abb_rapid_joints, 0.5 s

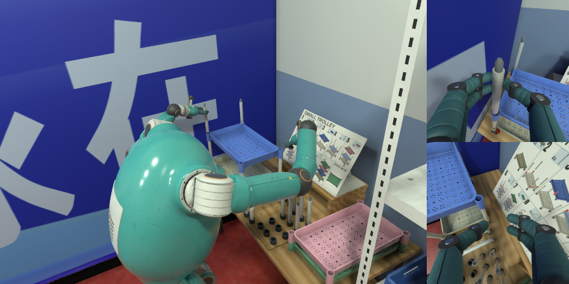R joints 88 14 -42 58 66 -61 69, 640 158 923, 29 62 -73, 93 -37 5, 31, tips 0 -25 145, 12 24 147, -12 24 147. L joints -10 44 55 119 -132 54 -79, 380 664 995, 84 39 -37, 42 -91 1, 13, tips 0 15 145, 12 -14 146, -12 -15 146. Torso joints 441. Base. Camera -152 -852 1660, 31 82 -48, 91 -40 -10
T_ROB_R: MoveAbsJ [88.1,14.1,-42.5,57.7,66.4,-61.2,69.3], vmax, fine, tool0;
T_ROB_R: g_MoveTo 31.1;
T_ROB_R: Set_thumb [0.0,-24.6,145.2];
T_ROB_R: Set_index [11.5,23.7,146.5];
T_ROB_R: Set_middle [-11.5,23.5,146.7];
T_ROB_L: MoveAbsJ [-10.3,43.6,55.1,118.9,-131.5,53.9,-78.9], vmax, fine, tool0;
T_ROB_L: g_MoveTo 12.6;
T_ROB_L: Set_thumb [0.0,15.0,144.9];
T_ROB_L: Set_index [11.5,-14.2,146.4];
T_ROB_L: Set_middle [-11.5,-15.2,146.2];
Set_torso [440.9];
Set_base [0.0,0.0,0.0];

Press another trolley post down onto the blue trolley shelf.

T_ROB_R: g_MoveTo 30.7;
T_ROB_R: Set_thumb [0.0,-24.3,145.2];
T_ROB_R: Set_index [11.5,23.4,146.6];
T_ROB_R: Set_middle [-11.5,23.2,146.6];
T_ROB_L: MoveAbsJ [-10.1,41.2,52.4,117.4,-133.0,50.5,-80.8], vmax, fine, tool0;
T_ROB_L: g_MoveTo 0.0;
T_ROB_L: Set_thumb [0.0,4.4,140.6];
T_ROB_L: Set_index [11.5,-5.5,143.4];
T_ROB_L: Set_middle [-11.5,-7.4,144.0];
Set_base [0.2,0.1,0.0];
